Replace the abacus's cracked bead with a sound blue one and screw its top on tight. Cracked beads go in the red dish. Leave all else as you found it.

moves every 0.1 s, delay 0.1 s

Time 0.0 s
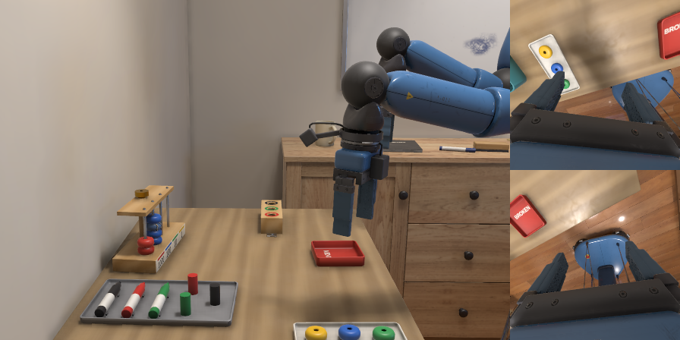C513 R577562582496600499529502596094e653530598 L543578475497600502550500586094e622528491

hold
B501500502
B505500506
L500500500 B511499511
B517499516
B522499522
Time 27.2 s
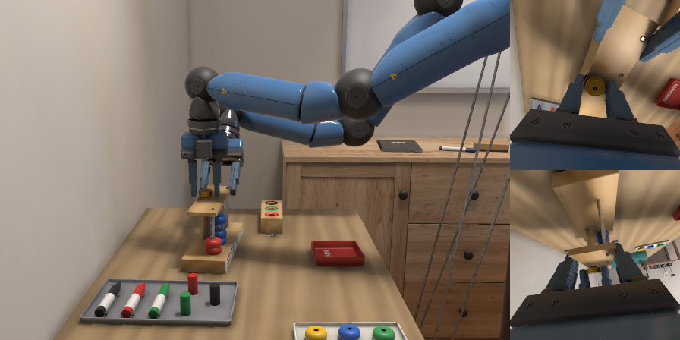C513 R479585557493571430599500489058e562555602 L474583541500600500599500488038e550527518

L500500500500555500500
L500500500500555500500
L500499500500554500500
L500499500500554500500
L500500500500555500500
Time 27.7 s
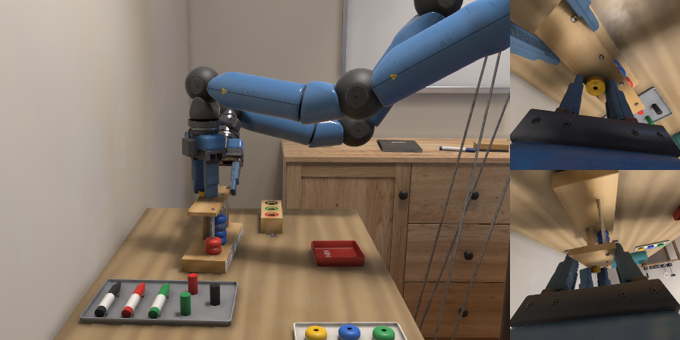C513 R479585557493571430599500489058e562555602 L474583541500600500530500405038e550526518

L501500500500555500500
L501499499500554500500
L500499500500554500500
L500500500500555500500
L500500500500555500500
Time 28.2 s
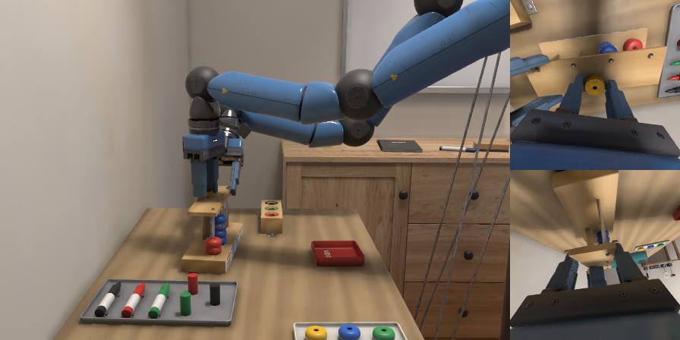C513 R479585557493571430599500489058e562555602 L474582541500600500441500419038e550527518

L500500500500555500500
L500499500500554500500
L501499500500554500500
L501499500500555500500
L500500500500555500500
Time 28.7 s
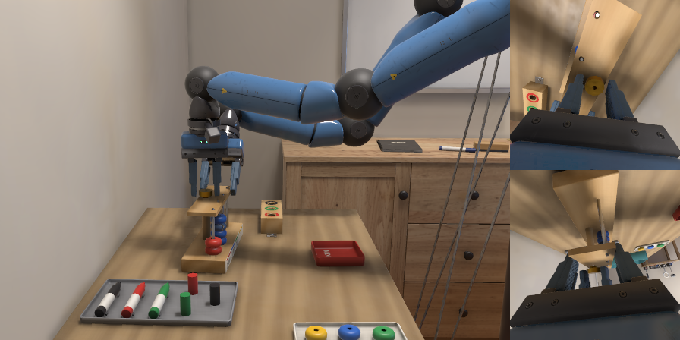C513 R479585557493571430599500489058e562555602 L474582541500600500401500510038e550527518

L500500500500554500500
L500500500500554500500
L500500500500555500500
L500499500500555501500
L500499500501555500500
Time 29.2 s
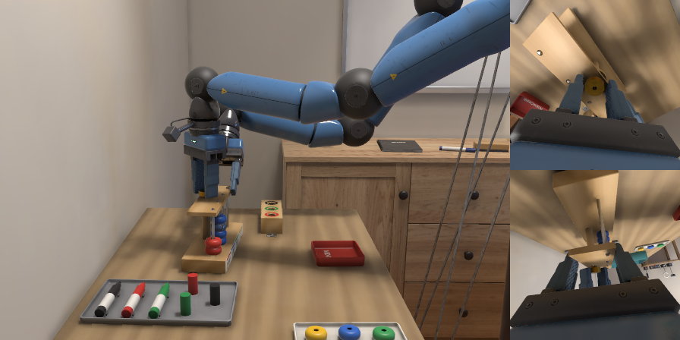C513 R479585557493571430599500489058e562555602 L474583541500600500459500591038e550527518

L501500500500542500500
L500500500500520500500
hold
hold
L501499499500499500477
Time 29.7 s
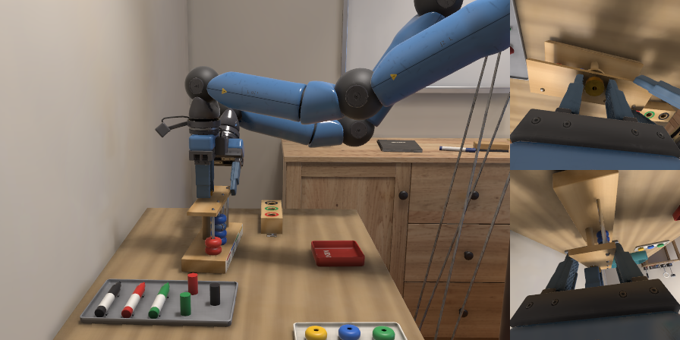C513 R479585557493571430599500489058e562555602 L474583541500600500507500600038e550526518

hold
L500500500
hold
hold
hold
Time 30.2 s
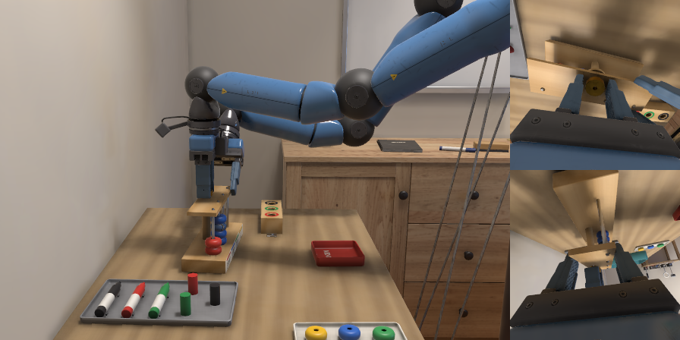C513 R479585557493571430599500489058e562555602 L474583541500600500506500600038e550526518

hold
hold
hold
hold
L501499500500488500500
L501499500500466500500
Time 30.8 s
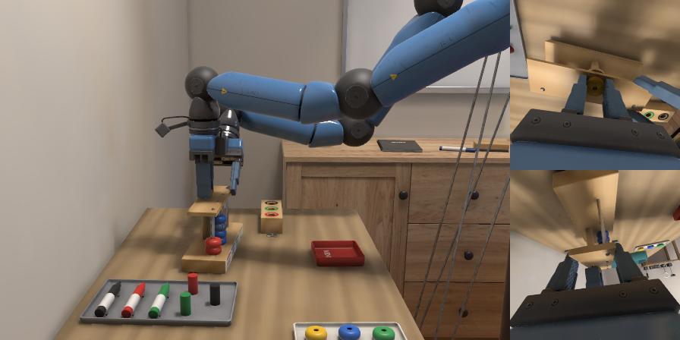C513 R479585557493571430599500489058e562555602 L474583541500600500504500600029e550527518

L500499500500451500500
L500499500500446500500
L500499500500445500500
L500499500500445500500
L500499500500445500500
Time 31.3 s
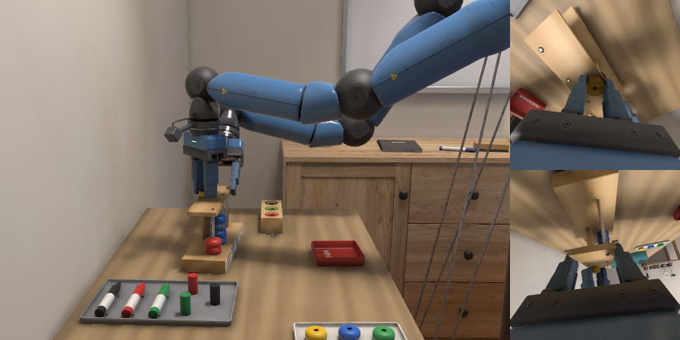C513 R479585557493571430599500489058e562555602 L474583541500600500421500562029e550527518

L500499500500445500500
L500499500500446500500
L500499501500446500500
L500499501500445500500
L500499501500445500500
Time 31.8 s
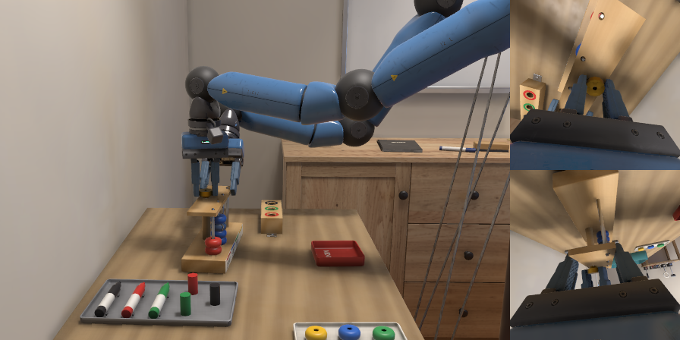C513 R479585557493571430599500489058e562555602 L474583541500600500407500463029e550527518

L500499500500446500500
L500499500500445500500
L500499500500445500500
L500499500500445500500
L500499500500446500500
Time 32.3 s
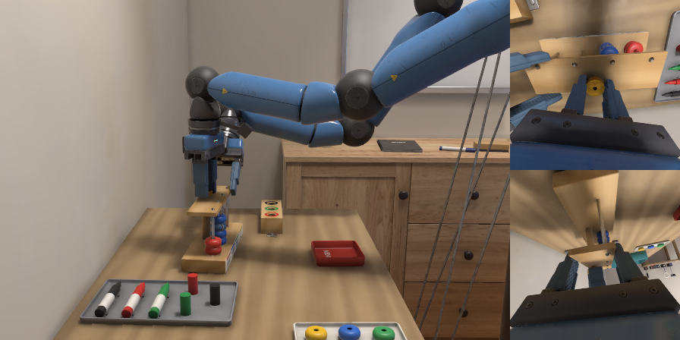C513 R479585557493571430599500489058e562555602 L474583541500600500485500401029e551527518

L500499500500446500500
L500499500500445500500
L500499500500445500500
L500499500500445500500
L500499500500445500500
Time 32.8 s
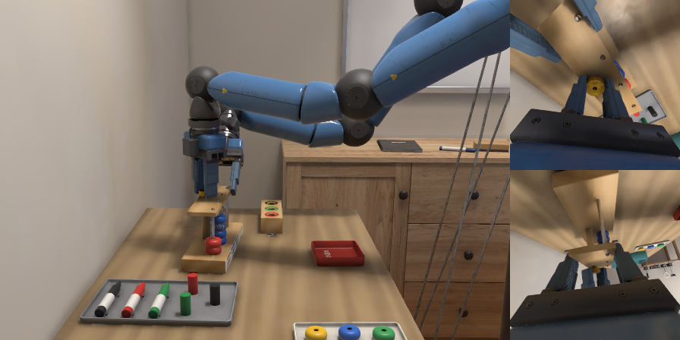C513 R479585557493571430599500489058e562555602 L474582541500600500577500437029e550527518

L500499500500446500500
L500499500500446500500
L500499500500445500500
L500499499500445500500
L500499499500445500500
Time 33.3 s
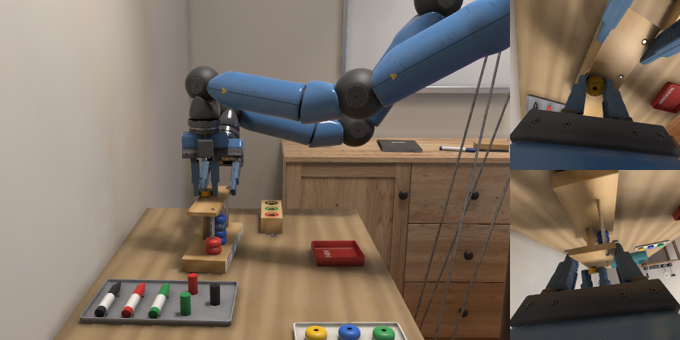C513 R479585557493571430599500489058e562555602 L474582541500600500594500535029e550526518

L500499500500445500500
L500499500500458500500
L500499500500480500500
hold
hold
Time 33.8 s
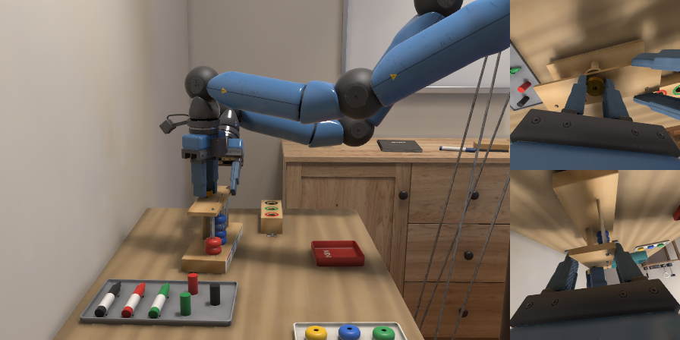C513 R479585557493571430599500489058e562555602 L474582541500600500549500587029e550526518

hold
hold
L501498500
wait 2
L501498500500500500510
L501498500500500500509
hold
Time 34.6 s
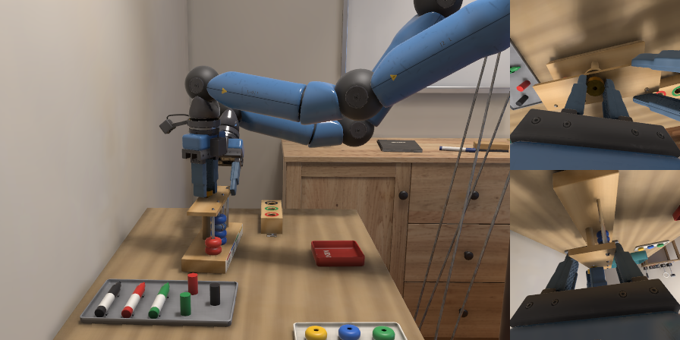C513 R479585557493571430599500489058e562555602 L474582541500600500549500587029e550527518

hold
hold
hold
L500500499500504500500
L500500499500523500500
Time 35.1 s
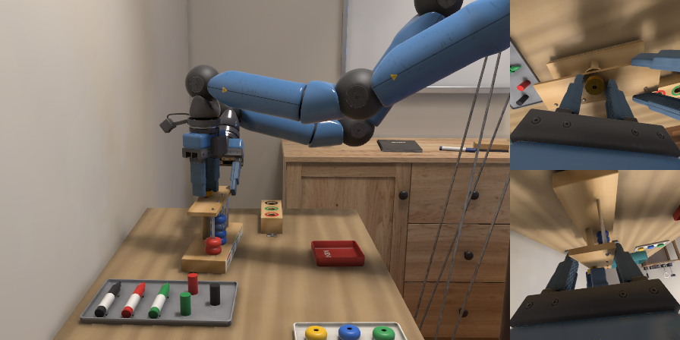C513 R479585557493571430599500489058e562555602 L474582541500600500552500586038e550526518

L500500500500543500500
L501500500500552500500
L500499500500554500500
L500500500500555500500
L500500500500555500500
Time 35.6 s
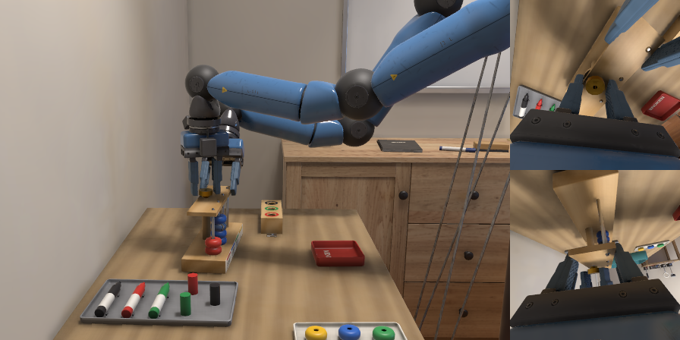C513 R479585557493571430599500489058e562555602 L474582541500600500600500509038e550526518

L501500500500555500500
L500499500501555500500
L500500500500555500500
L500500500500554500500
L501500500500554500500
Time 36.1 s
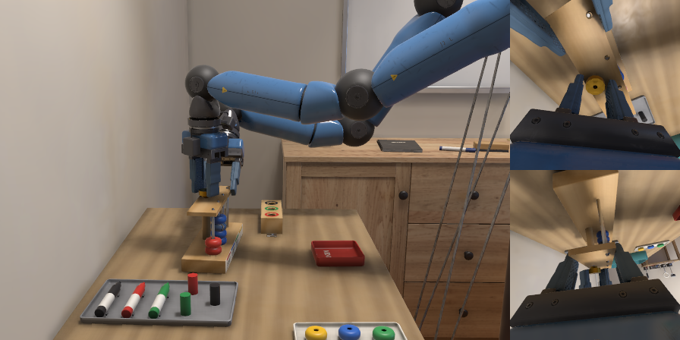C513 R479585557493571430599500489058e562555602 L474582541500600500558500419038e550527518

L500499500500555500500
L500499500500555500500
L500499500500555500500
L501500500500554500500
L501500500500554500500
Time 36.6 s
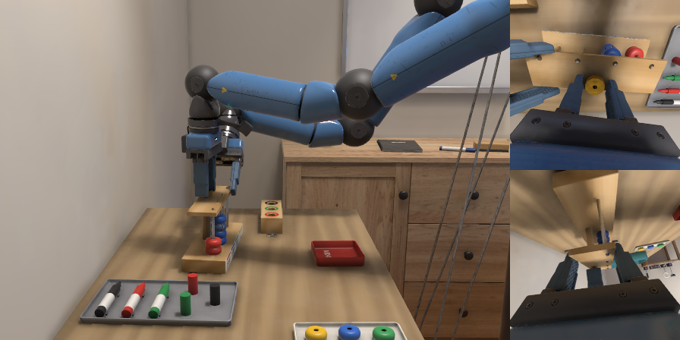C513 R479585557493571430599500489058e562555602 L474582541500600500459500409038e550527518

L500500500500555500500
L500499500500555500500
L500499500500555501500
L500499500500555501500
L501500500500554500500
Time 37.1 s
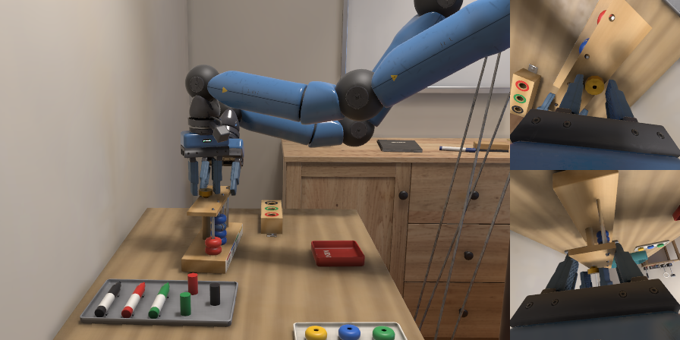C513 R479585557493571430599500489058e562555602 L474582541500600500400500500038e551527518

L501500500500554500500
L500500500500555500500
L500500500500555500500
L500499500500554500500
L500499500500554500500
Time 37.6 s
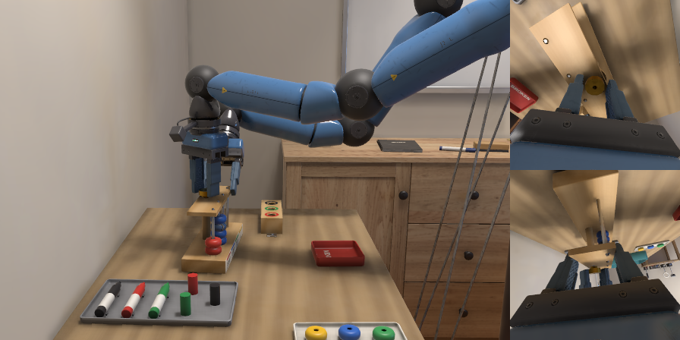C513 R479585557493571430599500489058e562555602 L474582541500600500440500580038e550527518

L500499500500555501500
L500500500500551501500
L501500500500532500500
hold
hold
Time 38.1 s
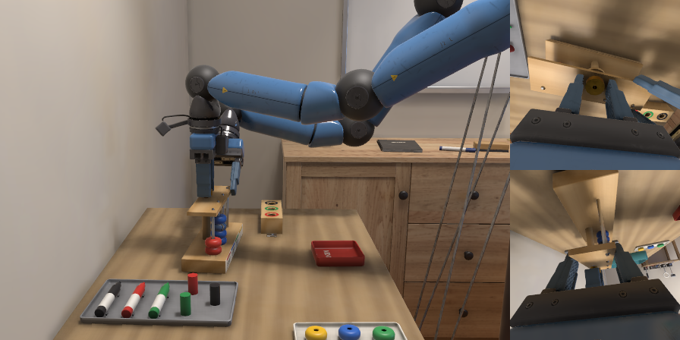C513 R479585557493571430599500489058e562555602 L474582541500600500506500600038e551527518

L500500500500500500477
hold
hold
hold
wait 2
L500499500500496500500
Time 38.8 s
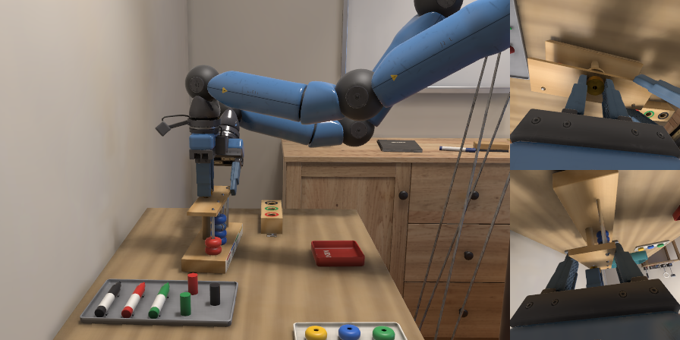C513 R479585557493571430599500489058e562555602 L474582541500600500507500600028e550527518

L500499500500477500500
L500499500500456500500
L500499500500447500500
L500499500500445500500
L500499500500445500500
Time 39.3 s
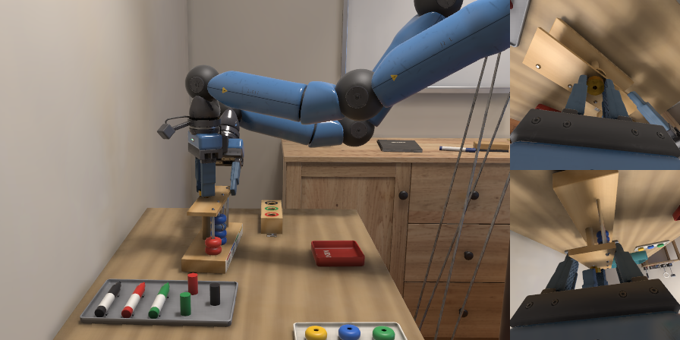C513 R479585557493571430599500489058e562555602 L474582541500600500444500583028e550527518

L500499500500446500500
L500499500500446500500
L500499500500445500500
L500499500500445500500
L500499500500445500500
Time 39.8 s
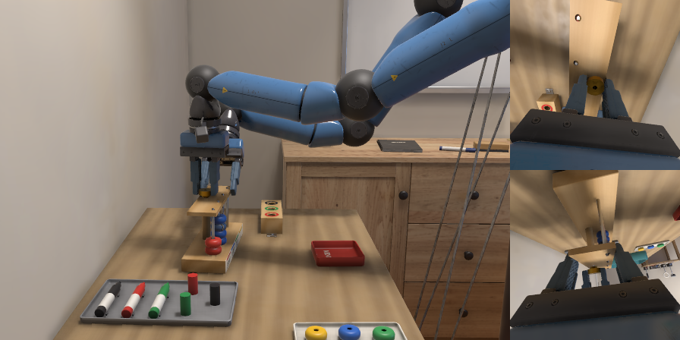C513 R479585557493571430599500489058e562555602 L474582541500600500400500494028e551527518

L500499500500445500500
L500499500500446500500
L500499500501446500500
L500499500501445500500
L500499500500445500500
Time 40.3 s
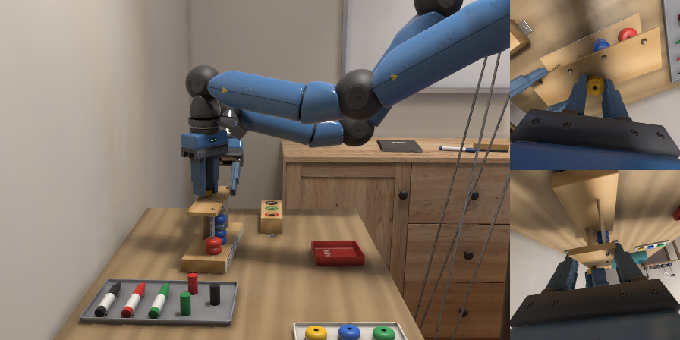C513 R479585557493571430599500489058e562555602 L474582541500600500455500411028e551527518

L500499500500445500500
L500499500501445500500
L500499500501445500500
L500499500500446500500
L500499500500446500500
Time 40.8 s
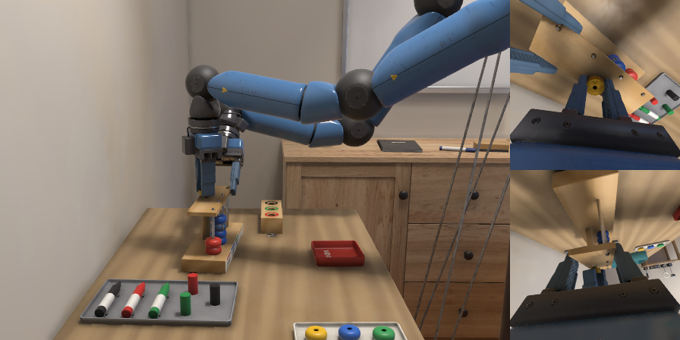C513 R479585557493571430599500489058e562555602 L474582541500600500562500422028e550527518

L500499500500445500500
L500499500500445500500
L500499500500445500500
L500499500500445500500
L500499500500445500500
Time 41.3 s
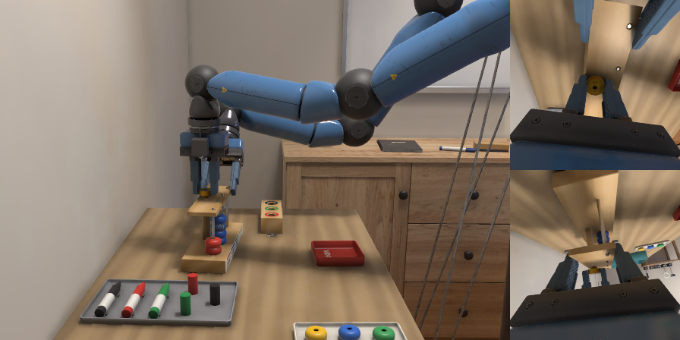C513 R479585557493571430599500489058e562555602 L474582541500600500600500505028e550526518

L500499500500446500500
L500499500500446500500
L500499500500449500500
L500499500500468500500
L500499500500489500500
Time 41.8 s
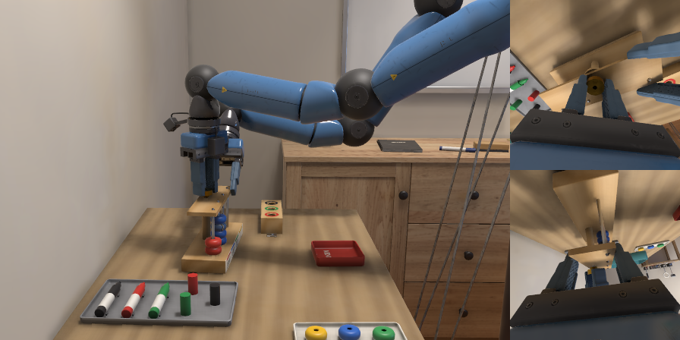C513 R479585557493571430599500489058e562555602 L474582541500600500553500585028e550526518

hold
hold
L500499500500500500510
hold
hold
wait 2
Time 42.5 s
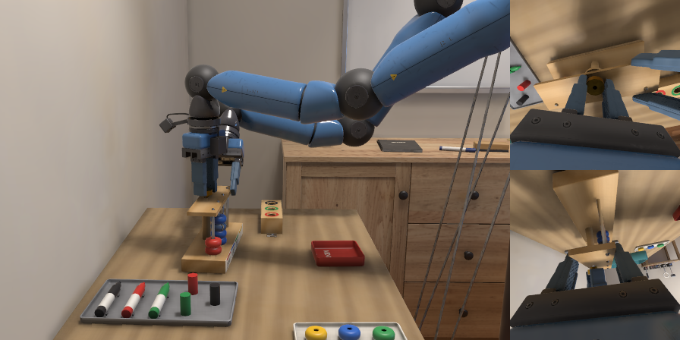C513 R479585557493571430599500489058e562555602 L474582541500600500549500587038e550526518

hold
L501500500500512500500
L501500500500534500500
L501500500500550500500
L501500500500554500500
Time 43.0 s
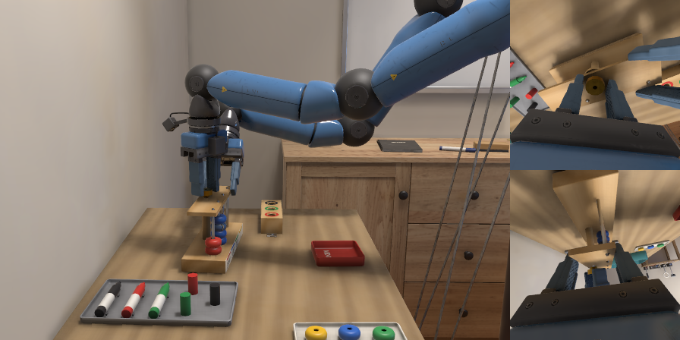C513 R479585557493571430599500489058e562555602 L474582541500600500582500557038e550527518

L500500500500554500500
L500500500500555500500
L500499500500555500500
L500499500500554500500
L500499500500555500500
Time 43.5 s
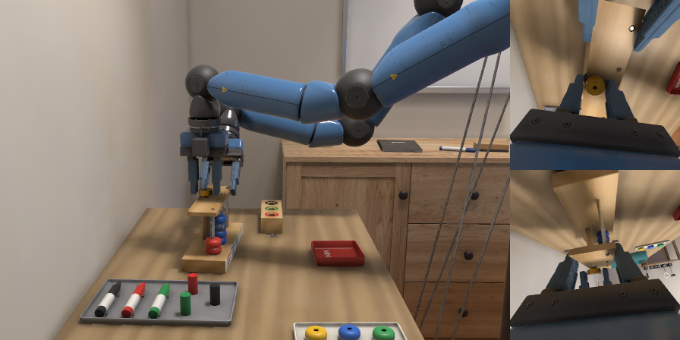C513 R479585557493571430599500489058e562555602 L474582541500600500595500468038e550526518

L501500499500555500500
L501500499500554500500
L500500500500554500500
L500500500500555500500
L500500500500555500500
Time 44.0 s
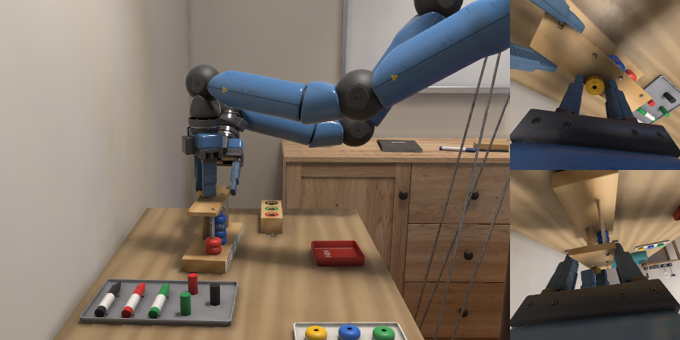C513 R479585557493571430599500489058e562555602 L474582541500600500520500402038e551527518

L501500500500555500500
L500499500500555500500
L500500500500554500500
L500500500500554500500
L501500500500555500500
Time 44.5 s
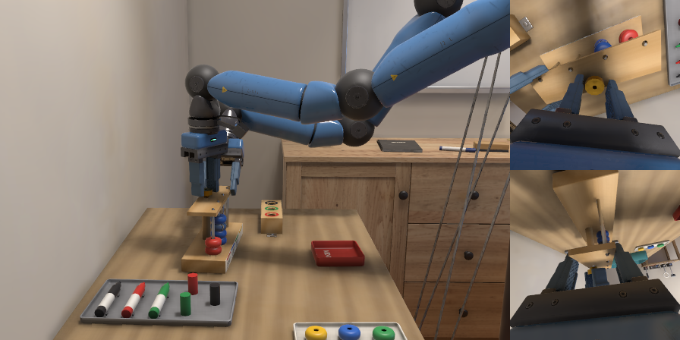C513 R479585557493571430599500489058e562555602 L474582541500600500426500433038e550527518

L500499500500555500500
L500499500500554500500
L500499500500554500500
L501500500500555501500
L501500500500555501500
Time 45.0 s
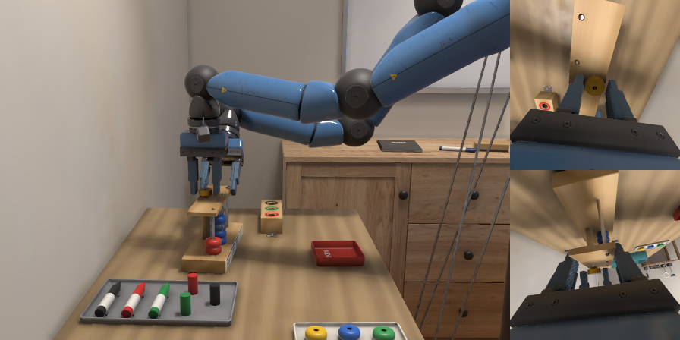C513 R479585557493571430599500489058e562555602 L474582541500600500405500530038e551527518

L500500500500554500500
L500499500500554500500
L500500500500555500500
L500500500500555500500
L500499500500542500500
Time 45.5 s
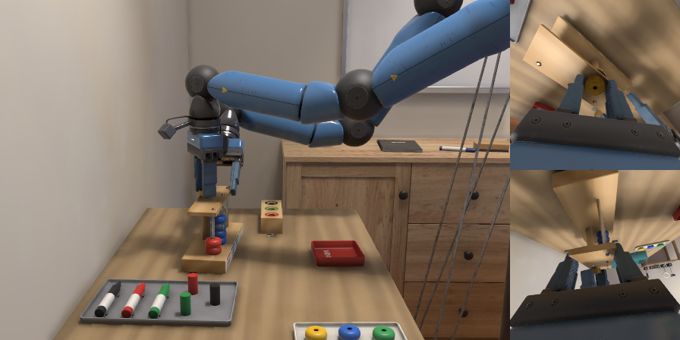C513 R479585557493571430599500489058e562555602 L474582541500600500478500598038e550526518

L501499500500520500500
hold
L500500500
L500500500500500500477
hold
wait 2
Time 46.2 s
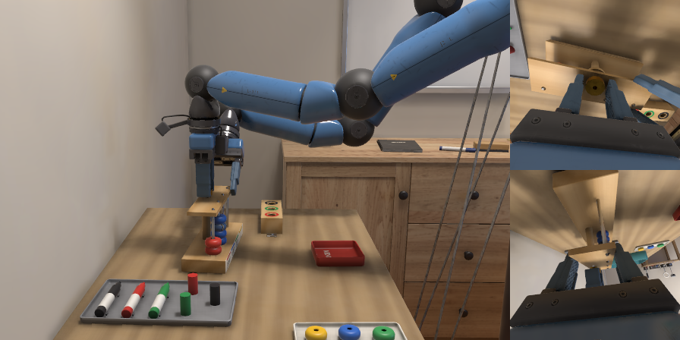C513 R479585557493571430599500489058e562555602 L474582541500600500507500600038e550526518

hold
hold
hold
hold
L500500500500488500500
L500500500500467500500
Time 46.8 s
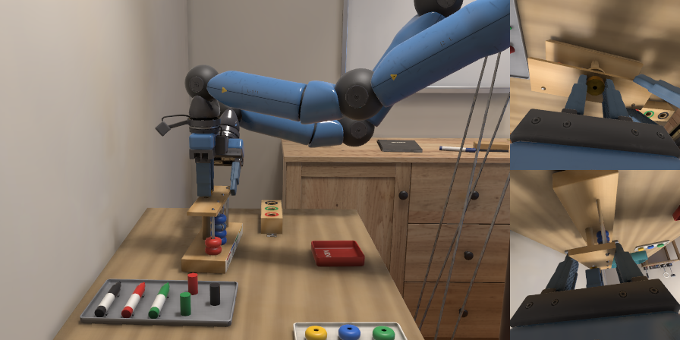C513 R479585557493571430599500489058e562555602 L474582541500600500504500600029e550526518

L500500500500452500500
L500500500500448500500
L500500500500447500500
L500500500500447500500
L500500500500448500500
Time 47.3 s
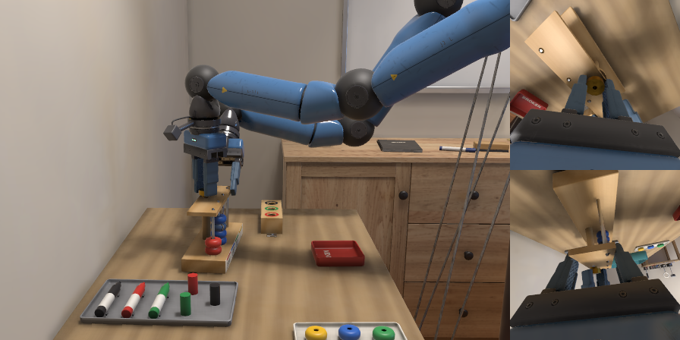C513 R479585557493571430599500489058e562555602 L474582541500600500418500557029e550527518

L500499500500447500500
L500499500500447500500
L500499500500447500500
L500499500500447500500
L500499500500447500500
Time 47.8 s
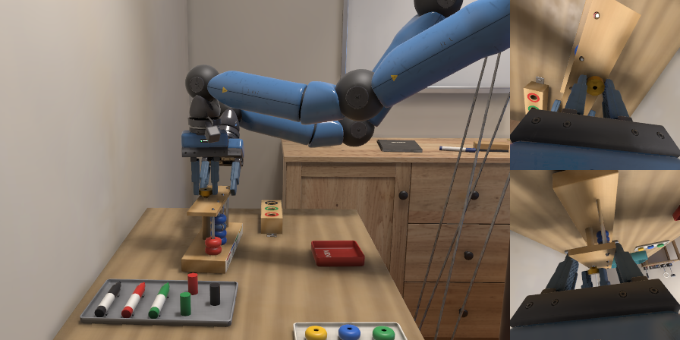C513 R479585557493571430599500489058e562555602 L474582541500600500405500470029e551527518

L500499500500448500500
L500499500500448500500
L500499500500447500500
L500499500500447500500
L500499500500447500500
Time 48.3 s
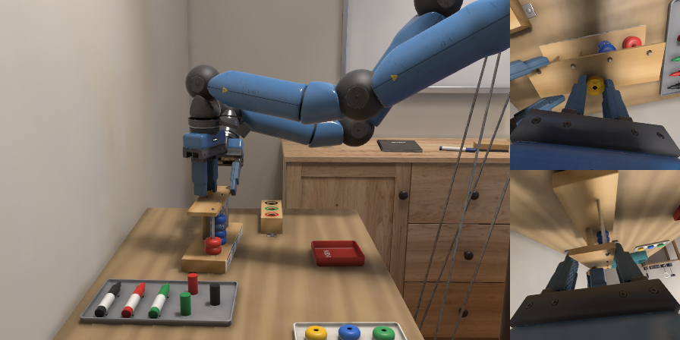C513 R479585557493571430599500489058e562555602 L474582541500600500484500401029e551527518

L500499500500447500500
L500499500500447500500
L501500500501447500500
L501500500501448500500
L500499499500448500500
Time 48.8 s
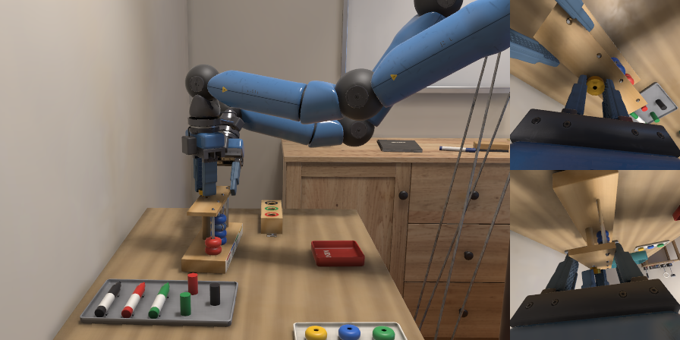C513 R479585557493571430599500489058e562555602 L474582541500600500568500426029e551527518

L500499500500448500500
L501500500500447500500
L501498500500459500500
L500495500500481500500
L500495500500495500500
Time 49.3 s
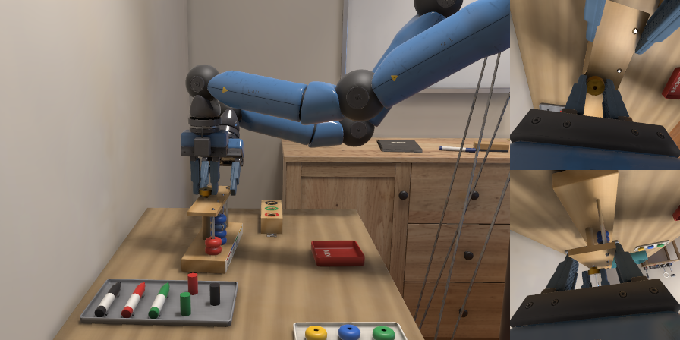C513 R479585557493571430599500489058e562555602 L474581541500600500600500503029e551527518

hold
hold
L500499500
hold
hold
L501499500
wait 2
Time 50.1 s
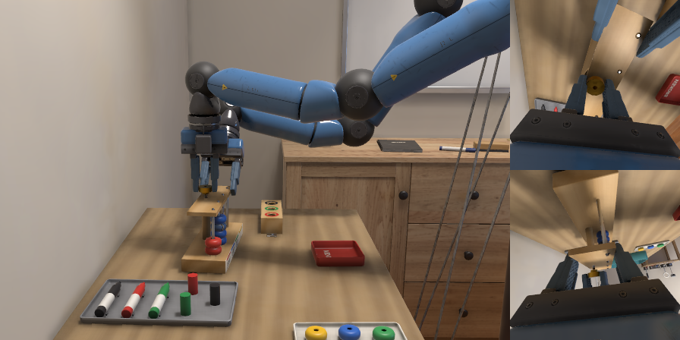C513 R479585557493571430599500489058e562555602 L474580541500600500600500504029e551527518

L501494499
L502488497500500501500
L508491491501500504500
L515496485501500506500
R500496500 L522499477502500509500
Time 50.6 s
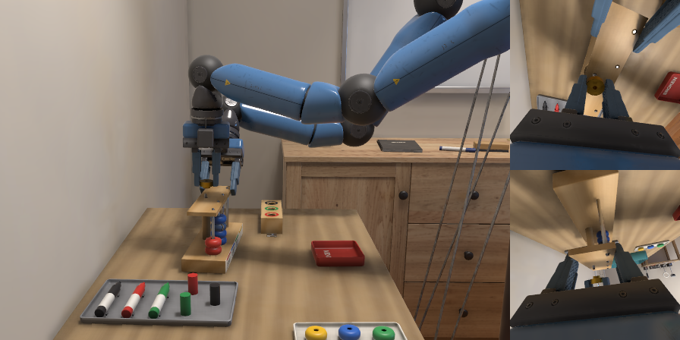C513 R479585557493571430599500489058e562555602 L477577537494600501600506504029e556535515

R500493500 L526499472502500511500
R501488499 L530501469502499512500
R501484499 L532502467502499512500
R500483503 L530509469501500509500
R501483508499501500500 L526518474500500504500
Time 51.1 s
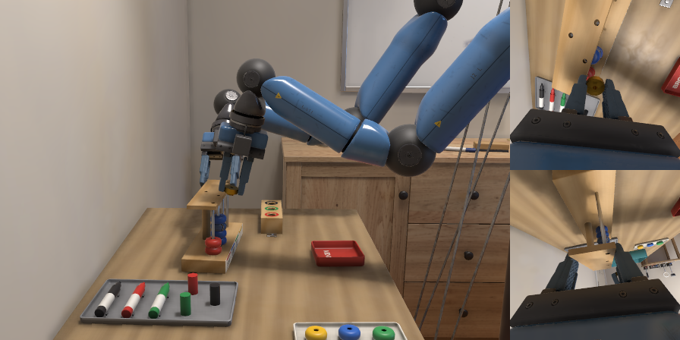C513 R479580557493571430599500489058e561554602 L492577522474597504597525506029e580556505

R501488518499504500500 L520530481499499497500
R502495530500506500500 L516540487498499490500
R503499541500508500500 L513546490498499486500
R504500548499510500500 L511549492498500485500
R505500551499511500500 L509544495498500487500
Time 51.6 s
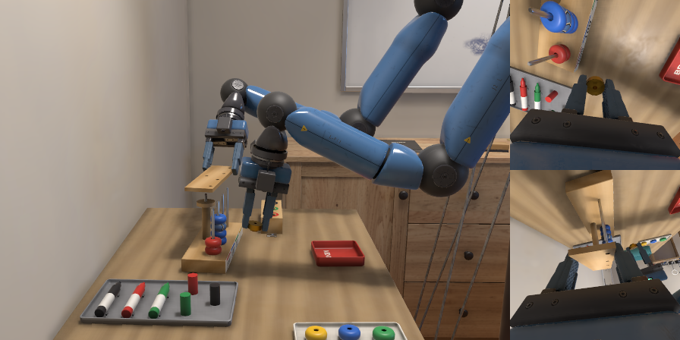C513 R480576573485571431598500479058e566557608 L502598514488599502599512506029e585559502

R505500551500511500500 L507537497498500491500
R504499551501510500500 L504527498499500495500
R505500550500510500500 L501516499
R505500550500510500500 L500507499
R504499549500510500500
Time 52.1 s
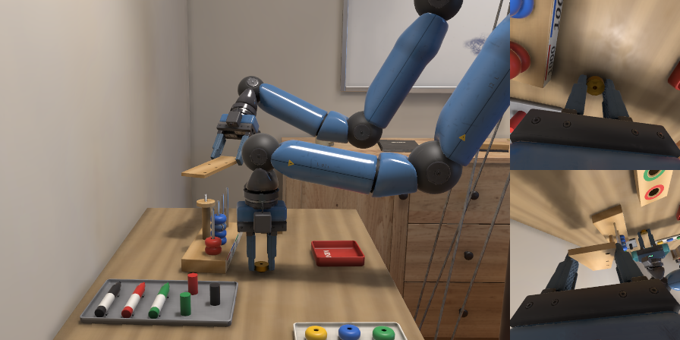C513 R482576601471571435591500459058e572559617 L504614512500600500600500506029e583558502

R503499540500509500500
R502500528500506500500 L500501500500500500518
R501500516501503500500
hold
R500499500
